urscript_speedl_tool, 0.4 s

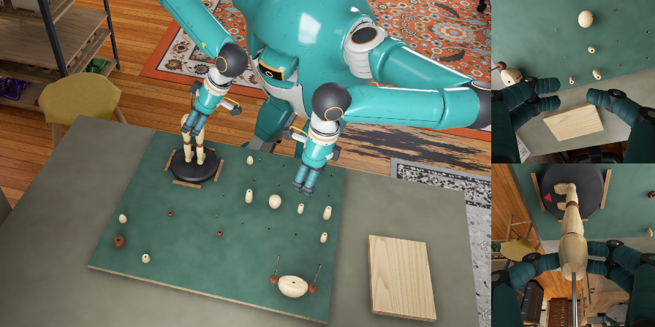R -94 816 847, -41 91 9, -21 0 -98, 23, tips 0 -20 127, 12 20 131, -12 20 130. L 187 794 651, 0 100 -1, 53 1 85, 28, tips 0 23 129, 12 -22 131, -12 -22 131. Base. Camera 990, 4 75 66, 100 -5 0

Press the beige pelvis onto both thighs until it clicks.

speedl(in_tool([-0.003, 0.000, -0.002, 0.00, 0.00, 0.00]), a=5) # right
rq_move(194) # right
set_thumb([0.000, -0.037, 0.011]) # right
set_index([0.000, 0.036, 0.014]) # right
set_middle([0.000, 0.039, 0.013]) # right
speedl(in_tool([0.000, 0.000, 0.000, 0.00, 0.00, 0.00]), a=5) # left
rq_move(199) # left
set_thumb([0.000, 0.000, 0.000]) # left
set_index([0.000, 0.000, 0.000]) # left
set_middle([0.000, 0.000, 0.000]) # left
set_base([0.000, 0.000, 0.000])
